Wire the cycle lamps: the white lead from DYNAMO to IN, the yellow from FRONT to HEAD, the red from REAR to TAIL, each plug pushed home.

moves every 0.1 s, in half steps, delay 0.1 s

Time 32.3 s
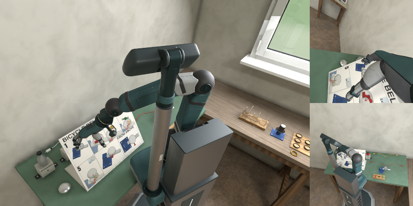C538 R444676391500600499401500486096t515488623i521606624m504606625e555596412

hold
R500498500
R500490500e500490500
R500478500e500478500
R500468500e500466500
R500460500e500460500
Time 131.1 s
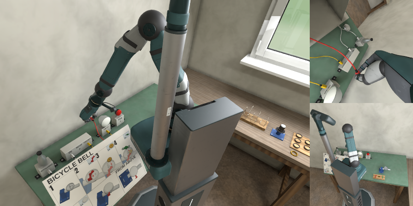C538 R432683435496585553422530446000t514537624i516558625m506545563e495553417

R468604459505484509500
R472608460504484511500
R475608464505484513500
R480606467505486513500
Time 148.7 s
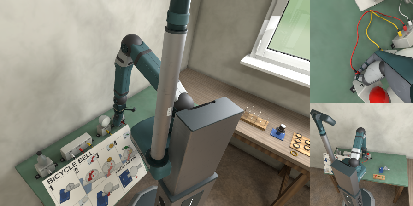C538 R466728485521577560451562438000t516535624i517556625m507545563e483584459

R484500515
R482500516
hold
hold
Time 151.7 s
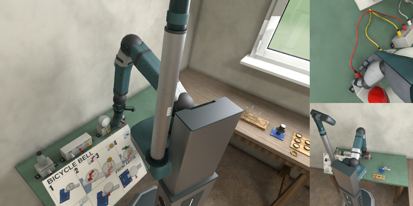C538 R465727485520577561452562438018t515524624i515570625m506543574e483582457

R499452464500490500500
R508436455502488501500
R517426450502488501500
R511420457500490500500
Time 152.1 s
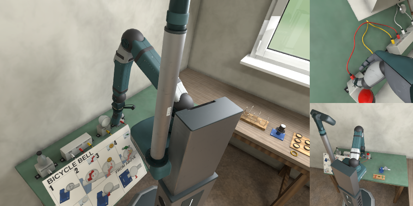C538 R465718478516577562455562435018t515524624i515570625m506543574e485574451

R500420467500492500500
R490430480498496499500
R484444488
R487464494
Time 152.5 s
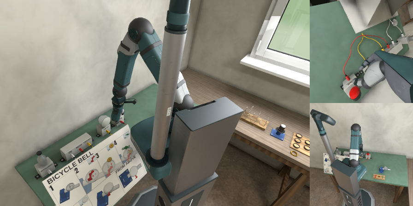C538 R465700470512577563459562433018t515524624i515570625m506543574e494559439

R490478498498498499500
hold
hold
R500500500
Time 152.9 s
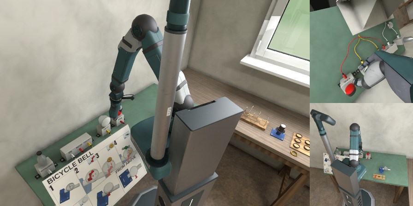C538 R463696470512577563460562432018t515524624i515570625m506543574e496557438

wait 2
Rt500497501i500505501m500500504
Rt500486502i500516502m499502519
Rt500473501i501528500m498522542
Rt500469498i505529498m498555546
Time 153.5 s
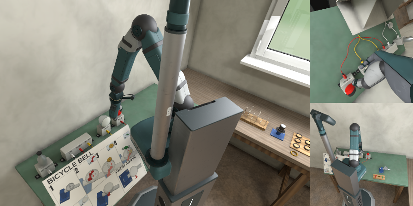C538 R463696470512577563460562432039t515512626i515585627m505545594e496557437

Rt500476497m499554531
Ri505510498m500539510
Rm500520500
hold
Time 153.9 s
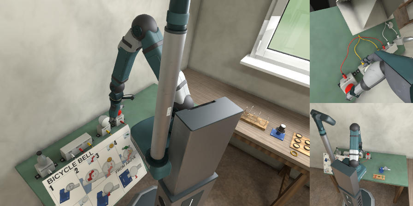C538 R463696470512577563460562432096t515488623i521606624m504600625e496557437

hold
R500496496500504500500t500505501i500495501m500493500
R497494488497510501500t500512501i500488501m500488500
R492488474496518503500t500516501i500486501m500488500
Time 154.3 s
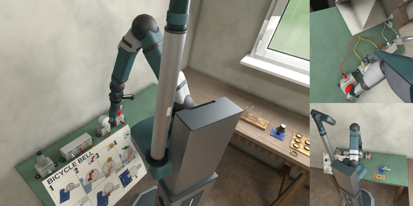C538 R463696469513577562459561433096t515490624i521603625m504602625e496557437

R488484464496524505500t500513500i500488500m500488500
R486480454494532504500t500512500i500488500m500488500
R484476449491536505500t500513500i500488500m500488500
R484476444491538505500t500514500i500488500m500488500
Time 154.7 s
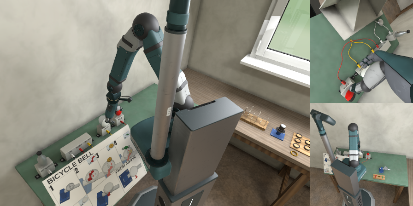C538 R461692461523580556444558440064t515507624i521586625m504586625e497555433

R484476444491538505500t500512500i500488500m500488500
R483476446491538505500t500510500i500488500m500488500
R483476448491538505500t500509500i500495500m500493500
R484478449491538505500t500502500i500494500m500495500
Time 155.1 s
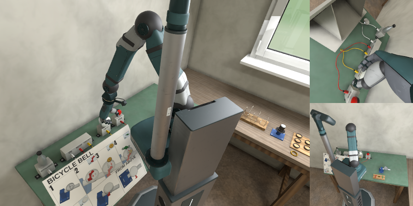C538 R458687448535584541426552457033t515522624i521571626m504571625e500551425

R485478447491538505500t500503500m500497500
R485478447491538505500m500499500
R484478449492538503500t501511498i500493498m500496499
R486478449490538502500t500503499i500497499m500498499
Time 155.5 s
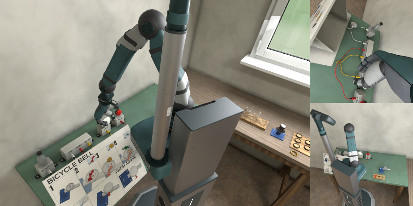C538 R455683438541587527416547474028t515525624i521567626m504568625e503549421

R486478449490538502500t501509498i500494499m500496499
R488478450491538505500t500496501i500504501m500501501
R488478450491538505500i500504501
R489478448490538502500
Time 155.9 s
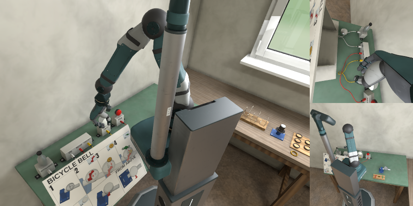C538 R453678426544590507410544498022t516529624i521566625m504567625e507547416

R487478448490538502500
R487478448490538502500
R489480448490538502500
R489480448490538502500
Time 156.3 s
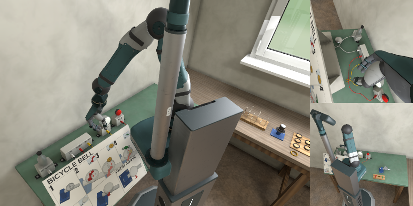C538 R450673416542590491411543517026t515526624i521567625m504567626e509546413

R490480447490538502500
R489478444490538502500
R491480443488538501500
R491482443488538501500
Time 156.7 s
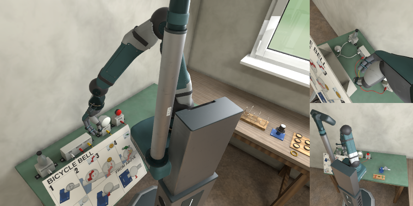C538 R448669404536589473418544537026t515526624i521567625m504567626e513544410

R490484440488536501500
R494488438488536501500
R497498435489534499500
R508518440489526499500
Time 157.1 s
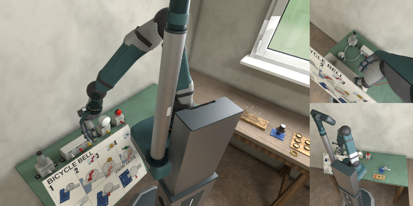C538 R446666390525586456432548555026t515526624i521567625m504567626e515544407

R516536448494514499500
R516536466
R511526481
R509514491500498500500
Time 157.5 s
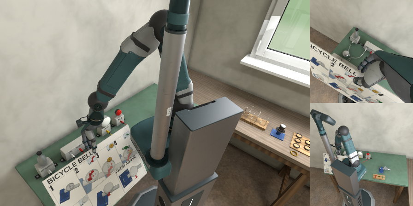C538 R448672382522585452436550558026t515526624i521567625m504567626e512545404

R504508495
hold
hold
hold
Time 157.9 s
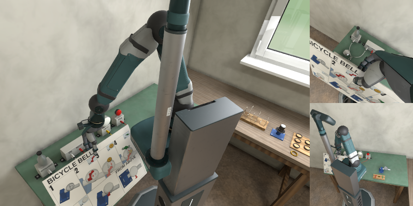C538 R449674382523585452435550557026t515526624i521567625m504567626e510545404

Rt500505500i500495500m500494500
hold
Rt500505500i500495500m500494500
Rt500504500i500495500m500494500
Rt499504500i500495500m500494500
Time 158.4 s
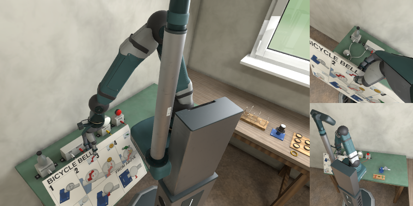C538 R449674382523585452435550557016t516531624i521563625m504562626e510545404

Rt499504500i500495500m500494500
Rt500504500i500494500m500494499
Rt500504500i500494500m500494500
Rt500504500i500494500
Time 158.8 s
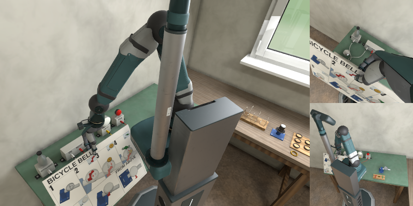C538 R449674382523585452435550557006t515535624i521557626m504555626e510545404

Rt500504500i500495500m500500499
R505498504t500505498i499496498m500497498
R508500511500498500500t502518493i499488494m500493496
R515500520503496499500t503528486i498481490m501488494
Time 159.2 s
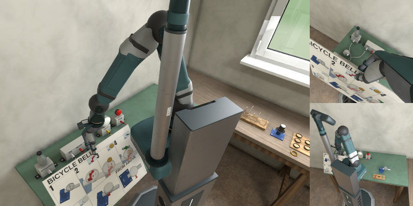C538 R449674382523585452435550557000t515538625i521553626m504553626e511545404

R521498530503496499500t504531484i498479489m501488494
R530498540504494497500m501488494
R534498549504492495500
R538498555504492495500
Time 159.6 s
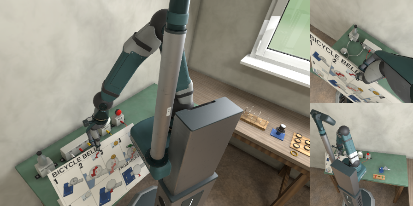C538 R454674389526585455433550556000t515540624i521552625m503551625e515544407

R536496559504494495500
R536496561504494495500
R532496564504494495500
R521496567504496495500
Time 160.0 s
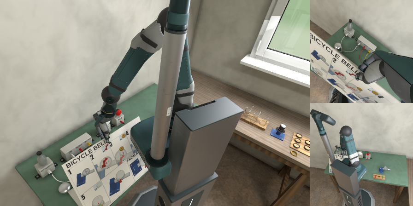C538 R461674399530586459432550555000t515540624i521552625m502551625e519543409

R512494569504496495500
R494492570504498495500
R477494569
R462496562502498496500
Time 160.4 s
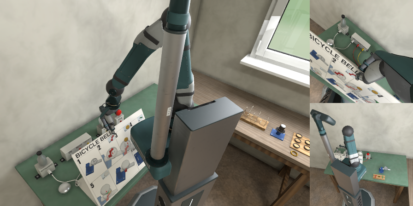C538 R464673413533587462432550554000t515540624i521551625m502552626e521542412

R454498556
R450500550501498498500
R450502545
R458504538500498500500
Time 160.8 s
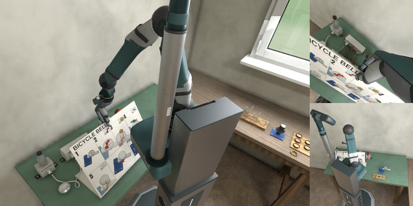C538 R455672424535586463433550554000t514539624i521551625m502552626e513545416

R466506530
R475508519500500500500
R486510511t505531485i499482491
R494510504
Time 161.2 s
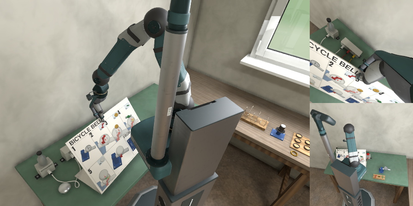C538 R447672431535586464433550554000t514538624i521549624m502551625e506547419

hold
hold
hold
hold
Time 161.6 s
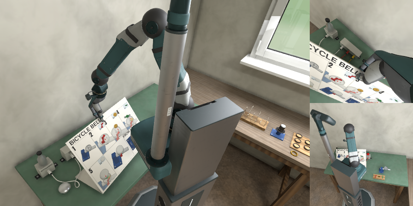C538 R446673431536586464433550554000t513539624i520550625m502552626e506548420

R507504494500498500500m503487493
R516504490500496500500
R528504482500494500500
R534502479500492500500
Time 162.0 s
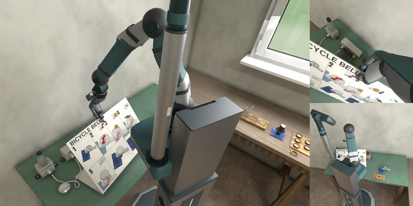C538 R448673430536586465432550553000t513539624i520550625m501552626e506547419

R530502483500492500500
R518500489
R510498493500498500500
hold
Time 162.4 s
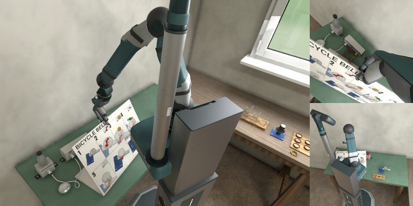C538 R454674427537587467429550550000t513539624i520550625m501552626e510546417

hold
hold
Rt504524490i500487494m504489494
Rt501509497i500495498m501496498
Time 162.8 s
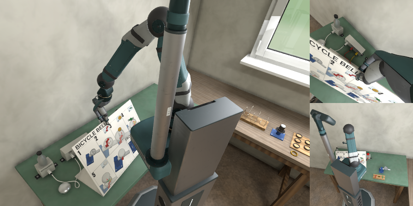C538 R454674426538587467429550550000t513539624i520550625m501552626e510545417

Rt500499500i500501500m499501500
Rt499497500i499503500m497503500
Rt500495500i500505500m499505500
Rt501483500i499519500m499516499
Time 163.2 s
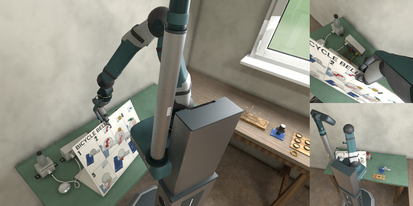C538 R454674426538587467429550550004t513535624i520553625m501555626e510545417

R502500501t501476500i500529499m501529498
Rt501482500i501524499m501524498
Ri501513500m503513500
Rt501498500i501502500m502501500
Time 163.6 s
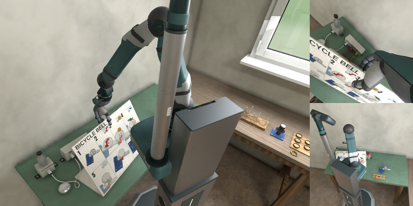C538 R454674427538587467429550550050t514515624i520579624m502580624e510545417

Ri501499501m502498501
hold
hold
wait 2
R496494503
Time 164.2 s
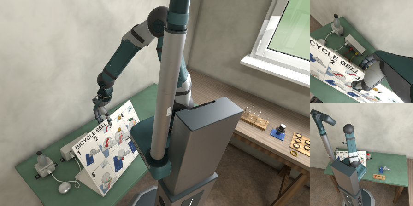C538 R454674427538586467429550550050t515514624i521579625m504579625e510545417

R493484506
R491466509500502500500
R492450507
R499438502
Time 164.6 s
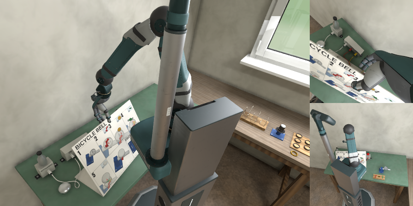C538 R453669428537587467430550550050t515514624i521579625m504579625e512545417

R510432493
R517440488500498500500
R517454488500496500500
R511470490
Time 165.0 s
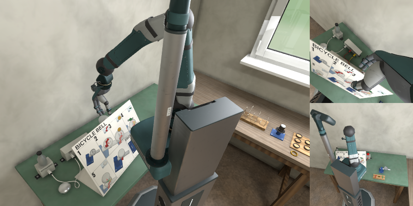C538 R455656426537587467429549550050t515514624i521579625m504579625e523542414

R506482492
R504492495
hold
R500500500
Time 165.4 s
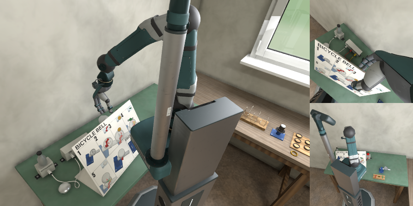C538 R456653425538587467428550549050t515514624i521579625m504579625e528541412

hold
hold
hold
R502502496500496500500t500512500i500488500m500488500
R505508489500492500500
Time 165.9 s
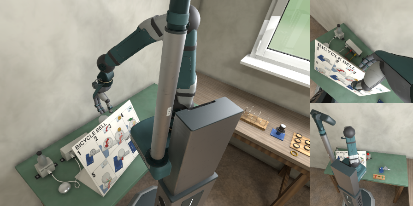C538 R456653425538587467428550549050t515515624i521579625m504579625e528541412

R508514477501484498500t500511500i500488500m500488500
R511520468501476498500t500510500i500492500m500492500
R513526458503468499500t500508500i500494500
R516530452503464499500t500503500i500494500m500494500
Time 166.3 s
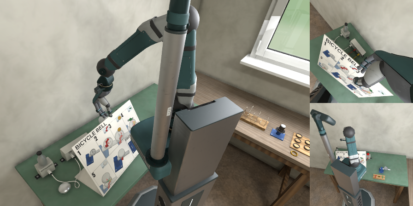C538 R459657419544587476422550536019t515530624i521564626m504564626e527541412

R517532450503464499500t500503500
R514534451503464499500t500505499i499495499m500497499
R514536451503464499500t500502500i500499500m500499500
R511538452503462499500
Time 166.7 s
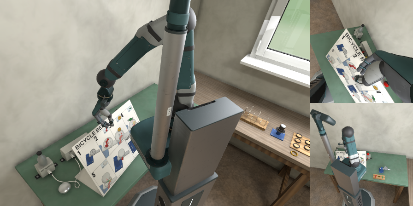C538 R462663411549586488415550518011t515534624i521559625m504560625e525541411

R510540454503462499500
R508542455501464498500i500501500
R508544455501464498500
R507546457503464499500
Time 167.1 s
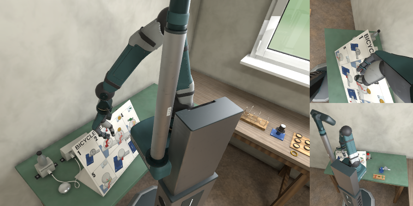C538 R464673401551586505415552492012t515533624i521560626m504560626e515543408

R506548459503464499500
R503548460503464499500
R503550461503462499500
R503550461503462499500
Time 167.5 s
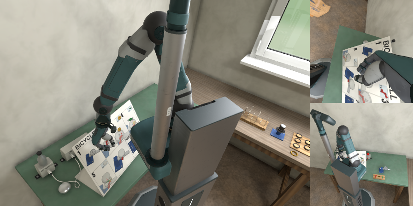C538 R464682395550585518419553473012t515533624i521560626m504560626e507546405

R502552463503464499500
R503552466503464499500
R504552467503464499500
R504550469503464499500
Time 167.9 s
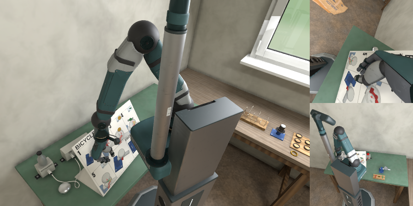C538 R465694387543584534432555451012t515533624i521560626m504560626e494554396

R505550471502462501500
R505550476502462501500
R506546478501464503500
R508544482501464503500
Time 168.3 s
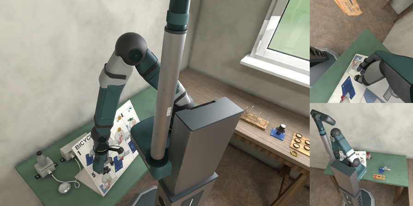C538 R465704383533583545446556437012t515533624i521560626m504560626e488559391

R512540488501462503500
R517536492500462504500
R520532496500464504500
R521532499500464504500
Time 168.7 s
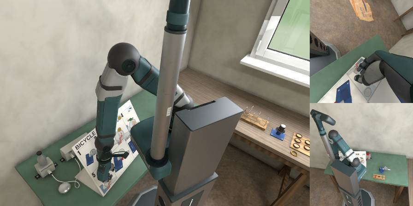C538 R467712381518583552464555425012t515533624i521560626m504560626e483566385

R520528500499464506500
R520526500499466506500
R519522502499472506500
R514516502500478504500
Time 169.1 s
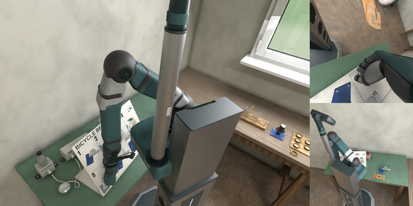C538 R470718381501583555482554418012t515533624i521560626m504560626e480570381

R511510501501484503500
R508506502501490503500
R504504500
R500502500500498500500
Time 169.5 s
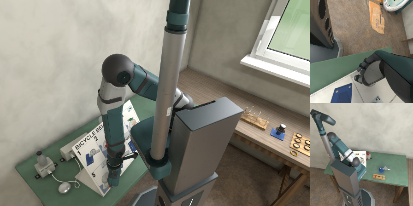C538 R472720381493583555489554417012t515533624i521560626m504560626e479572379

R500500500
hold
R500500500
R495504502500502500500
R491510505500504500500
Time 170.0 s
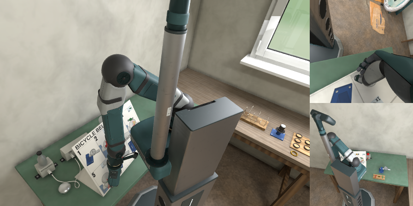C538 R472720381493583555489554417012t515533624i521560626m504560626e479573379

R488514507500506500500
R487516509500506500500
R484516510500506500500
R482514511500506500500
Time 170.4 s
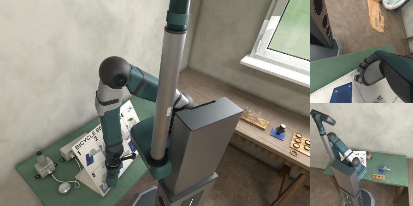C538 R469723383495583555486554417012t515533624i521560626m504560626e476576380

R479510512500508500500m500501500
R476506513499508502500
R478502514499506502500
R478502514500506500500m500503501
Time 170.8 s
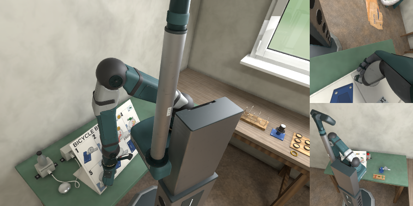C538 R465725385498583555481554418011t515533624i521560626m504558624e473577383

R476502513500508500500m500504502
R477500516500508500500
R481500513500506500500m499505502
R484502510500504500500m499505502
